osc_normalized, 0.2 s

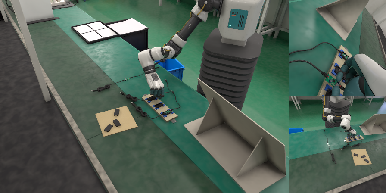R 506 -285 33, 11 -2 -99, 50 87 4, 6, tips 18 29 106, 19 56 108, 6 44 64, -10 42 57, -22 41 52. Base. Camera 1420 103 810, -71 -35 -61, -44 90 -1

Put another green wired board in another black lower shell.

[0.176, 0.128, 0.003, -0.010, -0.015, 0.000, 0.96, 0.000, 0.000, 0.000, 0.000, 0.000, 0.000, 0.000, 0.000, 0.000, 0.000, 0.000, 0.000, 0.000, 0.000, 0.000, 0.000, 0.000, 0.000]
